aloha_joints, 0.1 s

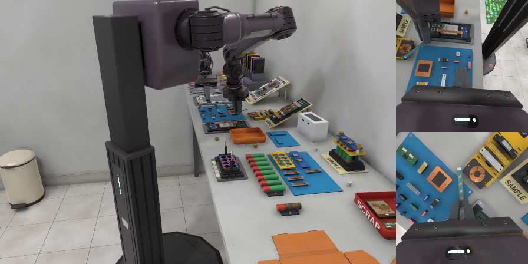R joints 92 9 -116 95 -58 -16 -20, 468 25 900, 27 8 -96, 25 -97 -1, 10. L joints 101 46 -136 90 -42 50 -165, 424 189 933, -38 -57 -73, -83 56 0, 0. Torso joints 800. Base. Camera -562 -950 1391, 58 72 -39, 77 -64 -3
[1.770, 0.802, -2.369, 1.569, -0.736, 0.874, -2.884, 0.00, 1.605, 0.157, -2.030, 1.663, -1.012, -0.274, -0.342, 0.09, 0.800, 0.000, 0.000, 0.000]

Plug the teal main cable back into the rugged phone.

[1.772, 0.803, -2.369, 1.570, -0.737, 0.875, -2.884, 0.00, 1.569, 0.118, -1.990, 1.746, -1.171, -0.363, 0.016, 0.00, 0.800, 0.000, 0.000, 0.000]
